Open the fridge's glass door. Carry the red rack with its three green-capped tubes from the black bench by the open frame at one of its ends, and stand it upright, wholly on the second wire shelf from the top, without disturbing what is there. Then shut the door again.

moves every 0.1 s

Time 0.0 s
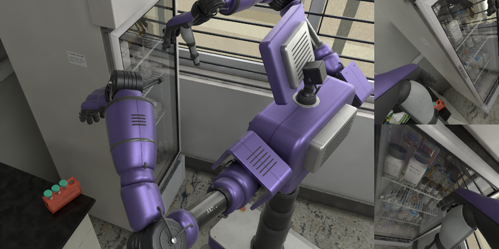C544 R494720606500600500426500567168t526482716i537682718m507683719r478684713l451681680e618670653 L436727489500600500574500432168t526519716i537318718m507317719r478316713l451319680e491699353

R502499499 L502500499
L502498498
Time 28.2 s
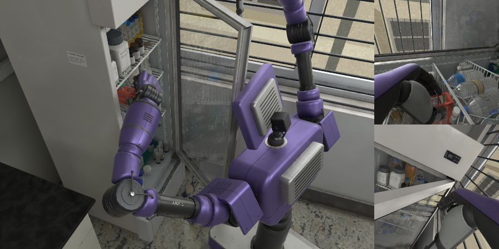C544 R542682641480598491417489554168t526481716i537682718m507683719r478684713l451681680e647715649 L433781599430559540451501413046t526453717i541385717m511377719r482425598l461427589e452751422

Lt500512500i500485501m500490499r500501503l501503506
Li500485502m500491500r500504511l501501506
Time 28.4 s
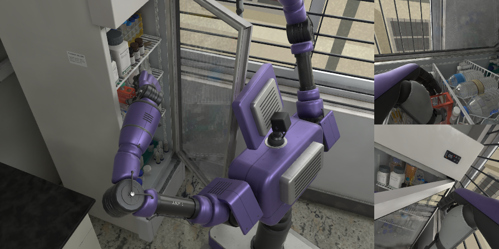C544 R542682641480598491417489554168t526481716i537682718m507683719r478684713l451681680e647715649 L433781599430559540451501413060t526460717i541376718m511371719r482426600l461429592e452751422

Lt500508501i500491501m500497500r500502508l502503510
Lr500501504l501501506
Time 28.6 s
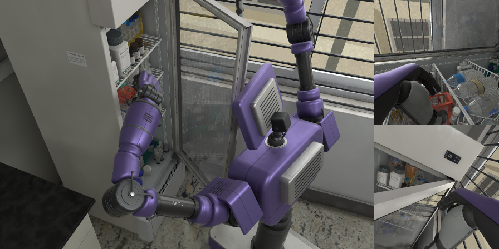C544 R542682641480598491417489554168t526481716i537682718m507683719r478684713l451681680e647715649 L433781599430559540451501413069t526465717i541371719m511369719r482428607l462430598e452751422

Lr500500504l500500504
Ll500500503
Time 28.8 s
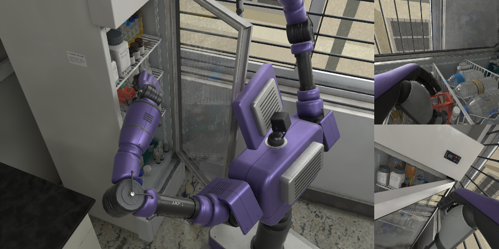C544 R542682641480598491417489554168t526481716i537682718m507683719r478684713l451681680e647715649 L433781599430559540451501413068t526465717i541371719m511371719r483429609l462430600e452751422

Lr500500504l501500503
Lr500500504
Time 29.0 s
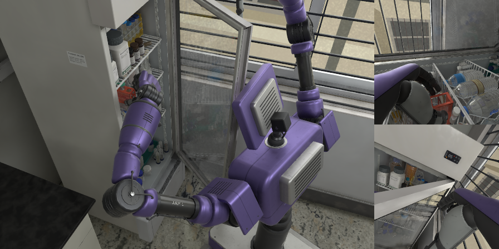C544 R542682641480598491417489554168t526481716i537682718m507683719r478684713l451681680e647715649 L433781599430559540451501413068t526465718i541371719m511371719r483429612l462430602e452751422

Lr500500504l501501502
L503499499r500501503
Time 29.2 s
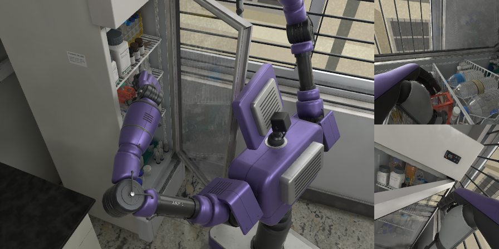C544 R542682641480598491417489554168t526481716i537682718m507683719r478684713l451681680e647715649 L433781599430559540451501413068t526465718i541371719m511371719r483429614l462431603e452751422

L510498496r500501502l501501501
R501499498 L519496491
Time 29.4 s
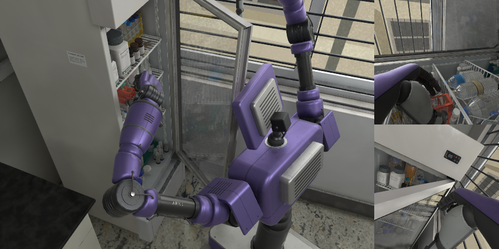C544 R542682641480598491417489554168t526481716i537682718m507683719r478684713l451681680e647715649 L436781598430559540451501413068t526465718i541371719m511371719r483430615l463431604e452750422

R498499493499501501500 L528493485500499500500
R494499488498502502500 L531491480500497500500t500505500i501495500m500495500
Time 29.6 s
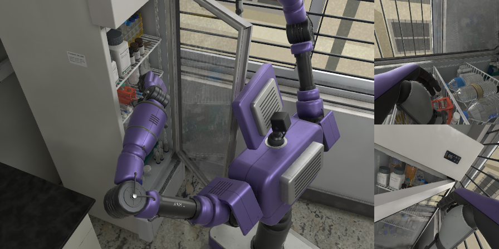C544 R541682639479597489418489555168t526481716i537682718m507683719r478684713l451681680e647715649 L442779594429559539452501412068t526466718i541371719m511371719r483430615l463432604e454749419

R491500486498502502500 L529491472499494499500t500513500i501486500m500487500e508491497
R490500486498502502500 L525490465498490497500t500521500i500479500m500479500e510489496
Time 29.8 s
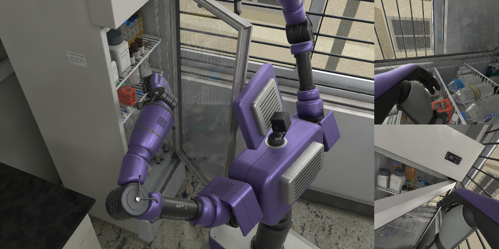C544 R538682636478597488419488557168t526481716i537682718m507683719r478684713l451681680e646715649 L448777588428559536457502410086t526474718i542361719m511361719r483430615l463432604e457747416

R491500488498502502500 L518489459497486496500t500525500i500476500m500476500e513486494
R495499490499502502500 L513487454497483495500t500526500i499478500m500475500e516484494
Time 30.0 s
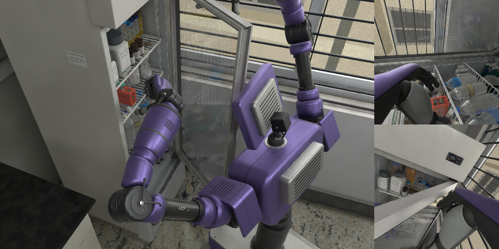C544 R536682634477596488420488559168t526481716i537682718m507683719r478684713l451681680e645715648 L451775578426562528467503406119t526491718i542345719m511345719r483430615l463432604e460745412

R496499492499502502500 L510487452497482495500t501521501i500481501m500476501e516484494
R494500491498502503500 L507487451497481495500t500516500m500484500e516484495
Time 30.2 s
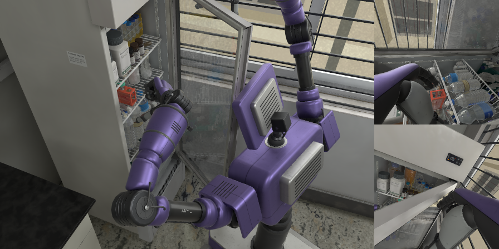C544 R535682632475596487421487560168t526481716i535682718m507683719r478684713l451681680e644715648 L453773567426564518479504402149t526506718i541332720m511329720r483430615l463432604e464743407

R490501490498502503500 L501488451497481495500i500490500e515487496
R487502487498501503500 L495489451497481494500e512491495
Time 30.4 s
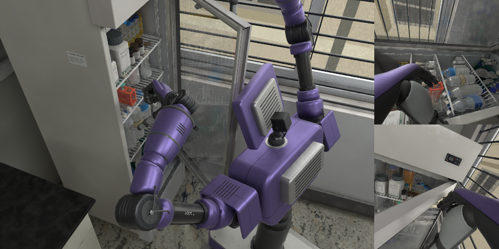C544 R533682631472595487424486563168t526481716i533680719m507683719r478684713l451681680e644715648 L453771556427567508492504400159t526511718i541327720m511325719r483430615l463432604e468742403

R481503484498501504500i504503499 L488490451497482494500e508495495
R477504482498501505500 L484491451498483495500e505499493
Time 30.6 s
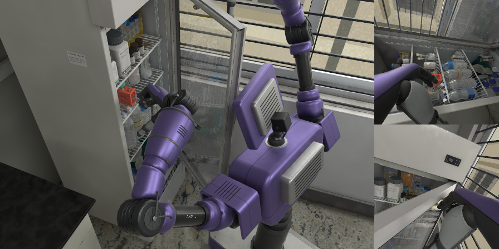C544 R530682628468594487427484567168t526482716i530678719m507683719r478684713l451681680e644715648 L451769545429571500505504400160t526511718i541325720m511325719r483430615l463432604e470742398

R475505482498500505500i507506499 L479492452499483495500e502503492
R474506482499499504500i508507498 L475493453499484495500e500506492
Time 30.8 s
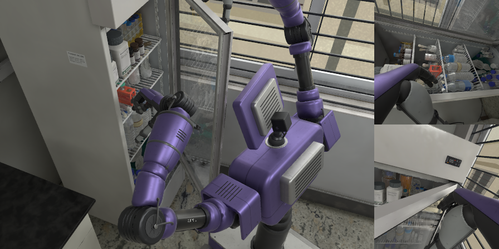C544 R525683625463592487430482569168t526481716i531678719m507683719r478684713l451681680e643715648 L447767534433573493516505401160t526511718i541325720m511325719r483430615l463432604e471745394

R474505484499499504500i508508498 L471494454499486495500e497510492
R475505487499499505500i509508498 L469493457500486495500e496511493
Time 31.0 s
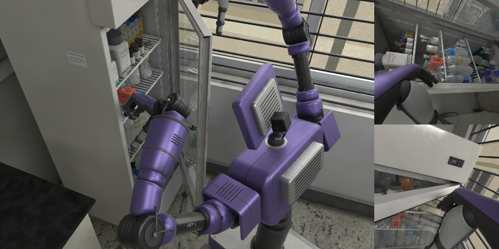C544 R519684622460591487432480571168t526481716i534680719m507683719r478684713l451681680e642715648 L440767524437576488525506403160t526511718i541325720m511325719r483430615l463432604e471749389

R478504488500499506500i510508497 L464493462500486495500e495508499
R480504491501500506500i508506498 L458493469499486495500e494503505
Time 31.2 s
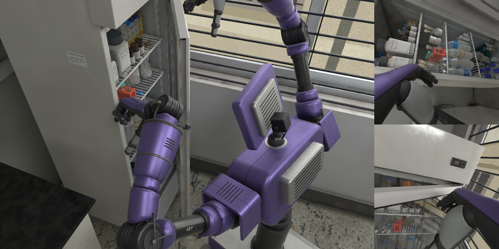C544 R514685620456589488434477571168t526481716i541682718m507683719r478684713l451681680e640716648 L433766516442580484534506406160t526511718i541325720m511325719r483430615l463432604e471753386

R481504493501501505500 L453494480498485495500e493493515
R482504494501502505500i496502499 L452494489498485495500
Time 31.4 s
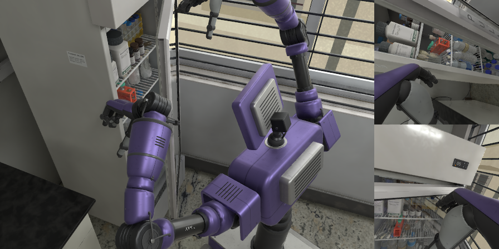C544 R510686619453588490436474572168t526481716i543683718m507683719r478684713l451681680e639717649 L423765512449583478544503410160t526511718i541325720m511325719r483430615l463432604e469754386

R484504495501502505500i495500500 L457495494498487496500
R485503496501502505500i495500500 L465495494499490498500
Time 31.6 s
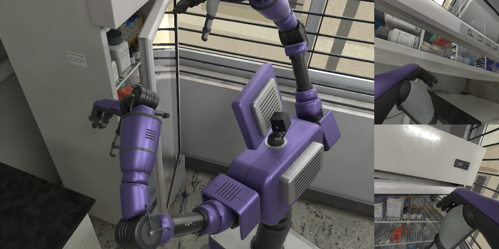C544 R506687618450586492438471573168t526481716i538681719m507683719r478684713l451681680e638717649 L414764510455585473552500415160t526511718i541325720m511325719r483430615l463432604e469751390

R486503496501502505500 L476496493499493501500
R485503497502502505500 L486497493500495502500
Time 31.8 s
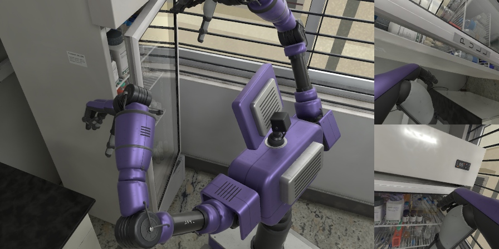C544 R502688617446584494441468574168t526481716i537682718m507683719r478684713l451681680e637718649 L409764509458586470556499417160t526511718i541325720m511325719r483430615l463432604e469750391

R487503498502502504500 L494498495
R488503498501502504500
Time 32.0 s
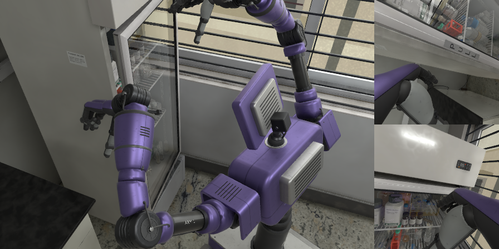C544 R498689617444583496443465574168t526481716i537682718m507683719r478684713l451681680e636718649 L408763508457585470557500418160t526511718i541325720m511325719r483430615l463432604e469750391

R488503498501502503500
R489503499502502503500
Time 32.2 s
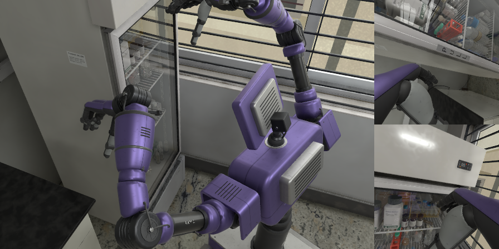C544 R495689617442582498445463575168t526481716i537682718m507683719r478684713l451681680e635718649 L408763508457585470557500418160t526511718i541325720m511325719r483430615l463432604e469750391

R490502499502502503500
R491502499502502503500
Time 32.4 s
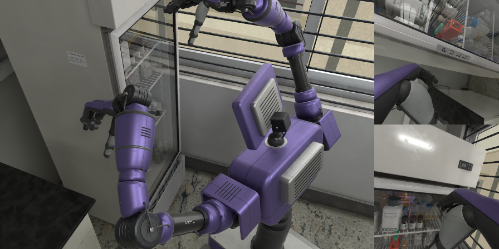C544 R493690618440580500447461575168t526481716i537682718m507683719r478684713l451681680e634718649 L408763508456585470557500418160t526511718i541325720m511325719r483430615l463432604e469750391

R492501499502502503500
R493501499502502502500
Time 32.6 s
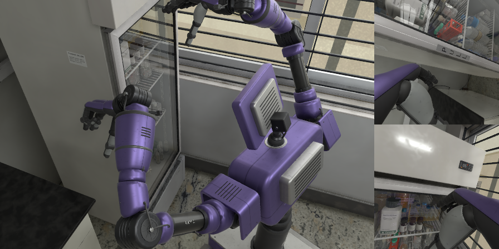C544 R491690618439579502449459575168t526481716i537682718m507683719r478684713l451681680e634718648 L408763508456585470557500418160t526511718i541325720m511325719r483430615l463432604e469750391

R494502499501501502500
R494501500501501502500
